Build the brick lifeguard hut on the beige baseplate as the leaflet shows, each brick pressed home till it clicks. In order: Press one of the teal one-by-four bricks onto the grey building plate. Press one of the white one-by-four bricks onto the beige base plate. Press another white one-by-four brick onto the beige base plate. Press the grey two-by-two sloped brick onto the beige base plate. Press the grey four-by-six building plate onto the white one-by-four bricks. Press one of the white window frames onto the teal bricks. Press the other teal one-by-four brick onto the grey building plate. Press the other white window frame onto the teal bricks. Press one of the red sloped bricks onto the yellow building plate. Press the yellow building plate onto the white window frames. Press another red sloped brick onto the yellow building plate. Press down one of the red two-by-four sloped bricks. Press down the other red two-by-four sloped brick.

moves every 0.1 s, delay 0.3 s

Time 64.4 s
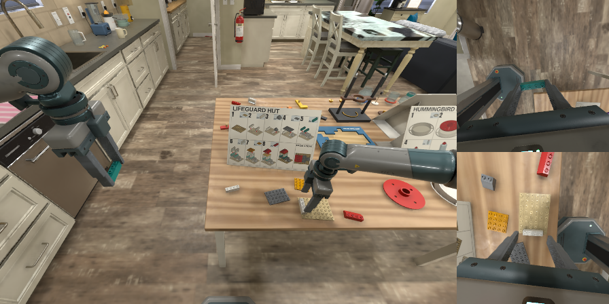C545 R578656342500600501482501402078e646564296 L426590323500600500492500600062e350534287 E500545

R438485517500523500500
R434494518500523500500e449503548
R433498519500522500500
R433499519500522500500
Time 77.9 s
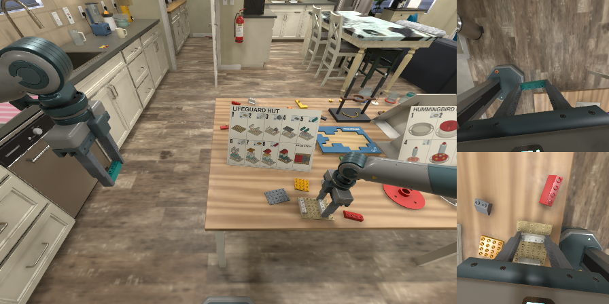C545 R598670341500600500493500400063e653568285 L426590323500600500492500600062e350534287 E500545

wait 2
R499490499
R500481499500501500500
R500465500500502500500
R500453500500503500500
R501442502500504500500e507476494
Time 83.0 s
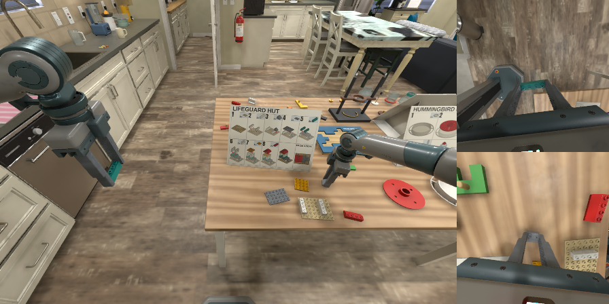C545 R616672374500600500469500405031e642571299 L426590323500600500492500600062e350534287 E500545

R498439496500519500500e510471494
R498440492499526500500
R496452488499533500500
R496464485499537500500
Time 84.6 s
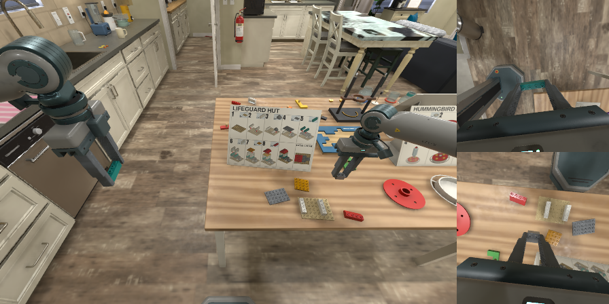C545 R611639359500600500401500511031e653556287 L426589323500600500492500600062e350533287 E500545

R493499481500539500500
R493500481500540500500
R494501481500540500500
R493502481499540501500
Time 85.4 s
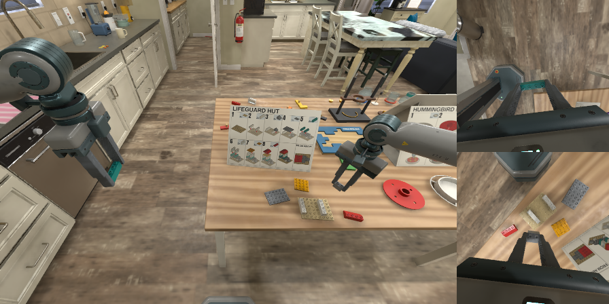C545 R606641347500600500447500585031e657557280 L426590323500600500492500600062e350534287 E500545

R496533488500531500500
R498540493500523500500
R499540497500515500500
R499535498500510500500
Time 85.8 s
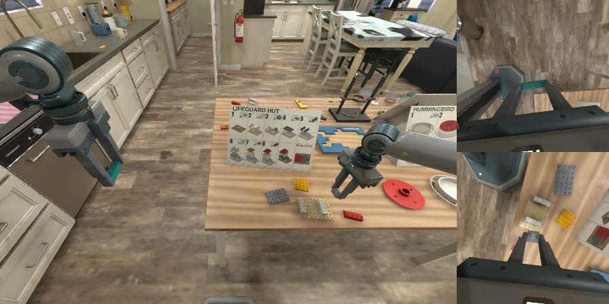C545 R605646342500600500488500599031e658558278 L426590323500600500492500600062e350534287 E500545

R499523498
hold
hold
hold
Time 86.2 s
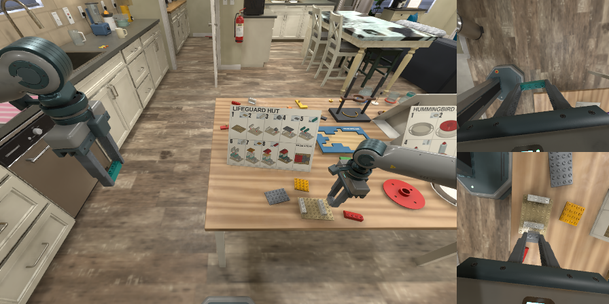C545 R604657341500600499504501600031e656563279 L426590323500600500492500600062e350534287 E500545

hold
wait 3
R501505499
R503512499
R503518499500501500500
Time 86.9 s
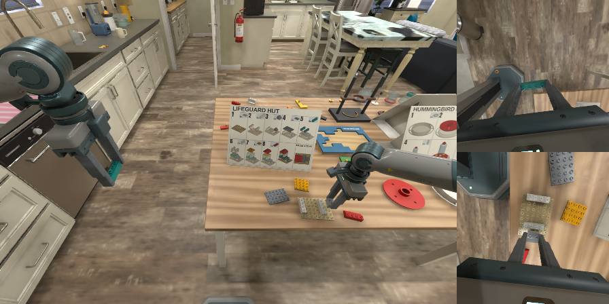C545 R604660341500600500507500600031e656565280 L426590323500600500492500600062e350534287 E500545

R501519499
R499516499
R498512499501500500500
R498507499
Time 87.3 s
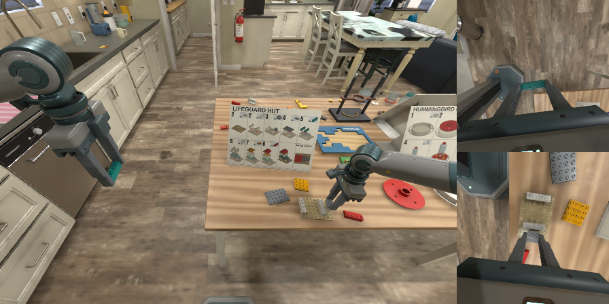C545 R605663341500600500507501600031e656566280 L426590323500600500492500600062e350534287 E500545

hold
hold
hold
hold
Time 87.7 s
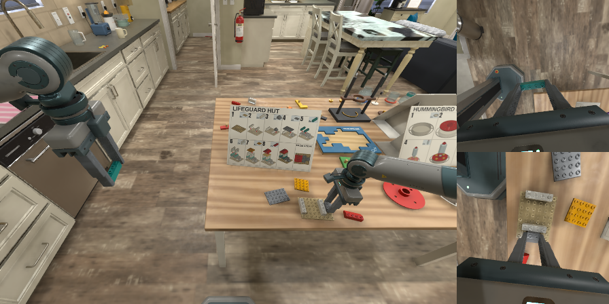C545 R605668341500600500507500600031e655568280 L426590323500600500492500600062e350534287 E500545

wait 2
R500500499
hold
R500502499
R500503499
R500505499
R500506499
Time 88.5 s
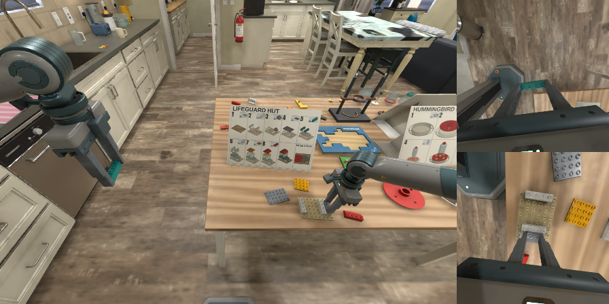C545 R605669341500600500507500600031e655568281 L426590323500600500492500600062e350534287 E500545

R500508499
R500510499
hold
hold
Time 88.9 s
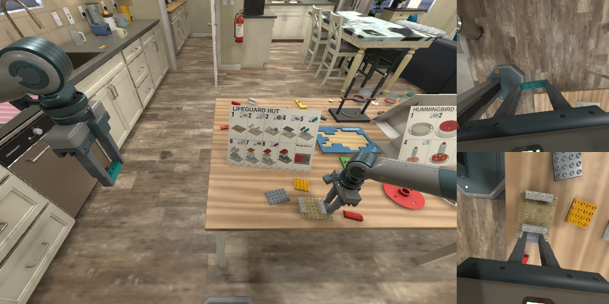C544 R605670341500600500507500600031e655569281 L426590323500600500492500600062e350534287 E500545

R500504499
R500501499e499498503
R500500499
hold
hold
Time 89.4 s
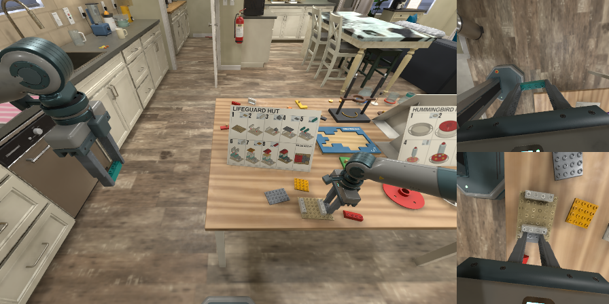C544 R605670342500600500507500600031e655569282 L426590323500600500492500600062e351534288 E500545

hold
hold
hold
hold
R500500499500500500515
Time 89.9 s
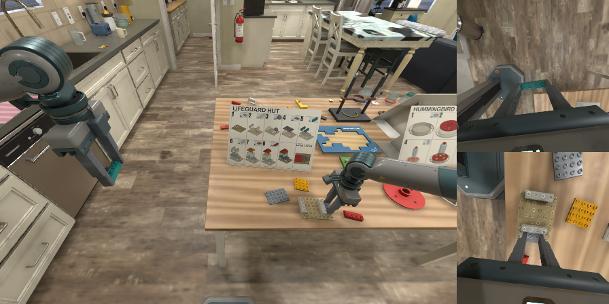C545 R605670341500600500507500600031e655568281 L426589323500600500492500600062e350534287 E500545

hold
hold
R499499499
hold
hold
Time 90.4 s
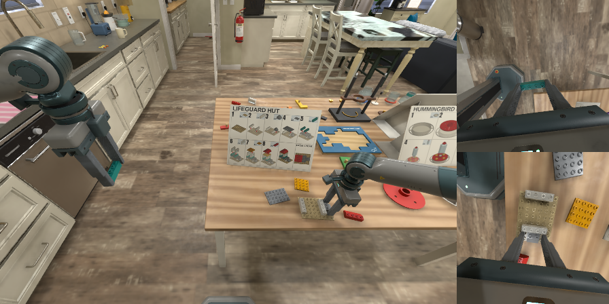C545 R605670341500600500507500600046e655568281 L426589323500600500492500600062e350534287 E500545

R500490499
R500480499500499500500
R500463499500497500500
R499451499500496500503
R495441500500495500500
R489438502500494500505
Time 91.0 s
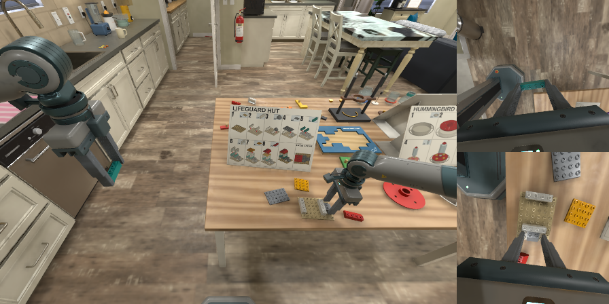C545 R604667341500600500507500600046e655567281 L426589323500600500492500600062e350534287 E500545

R476444506500493500500e495483514
R461455511500492500507e486487529
R447471515499492500500e477492543
R440484518499492500507
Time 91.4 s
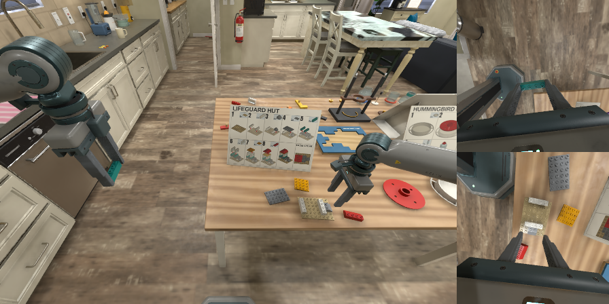C545 R603649342500600501501499600054e657561279 L426589323500600500492500600062e350534287 E500545

R436493519499492500500
R434498519500492500506
R434500519500492500500
R436504518501492500504
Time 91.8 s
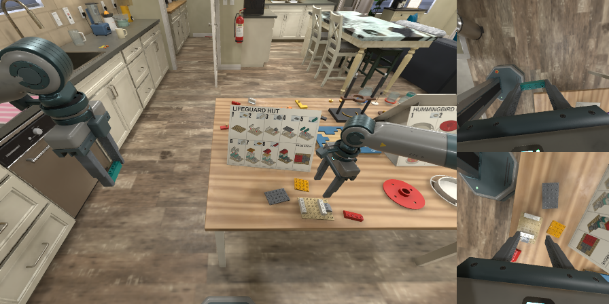C545 R589640346500600500493500600068e651558290 L426590323500600500492500600062e350534287 E500545

R444515515501493500500
R455529512501493500500e464517531
R471541508500494500500e472520521
R485547504500495501500
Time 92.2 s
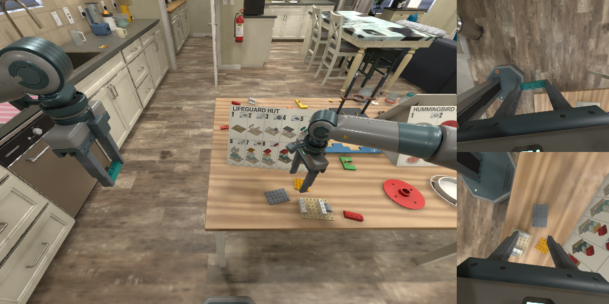C545 R565640353500600500483500599078e638561306 L426590323500600500492500600062e350534287 E500545

R494544501
R499536499501497501500
R500522499
R500511499501499500500
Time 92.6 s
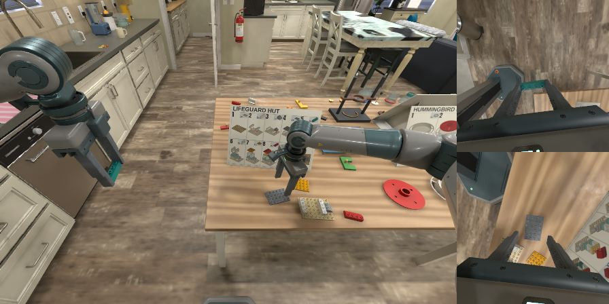C545 R556653356500600499477501597078e628567314 L426590322500600500492500600062e351534287 E500545

hold
hold
hold
R501499499
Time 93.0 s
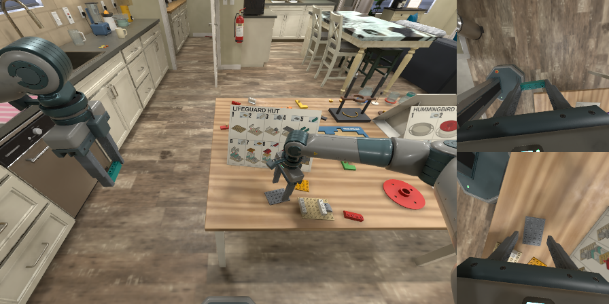C545 R556661356500600500475500597078e627572314 L426590322500600500492500600062e350534287 E500545

hold
hold
R502499499
hold
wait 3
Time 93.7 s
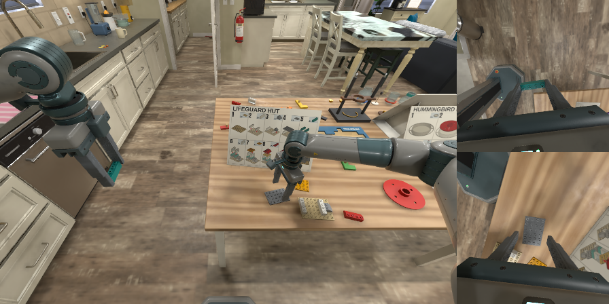C545 R556661356500600500475500597078e627572314 L426590323500600500492500600062e350534287 E500545

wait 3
R500506499
R499514499
R499523500
R499528500
R499527500
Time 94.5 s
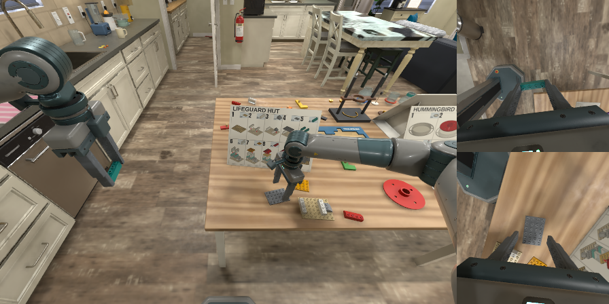C545 R556661356500600500475500597078e627572314 L426590323500600500492500600062e350534287 E500545

R499523500
R500515499
hold
hold
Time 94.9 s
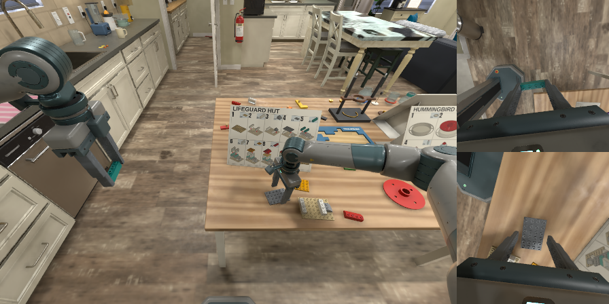C545 R556668356500600500475500597078e625577314 L426590323500600500492500600062e350534287 E500545

R500500498500500500460
R500500498500500500460
R500500499500500500460
R500500499500500500490
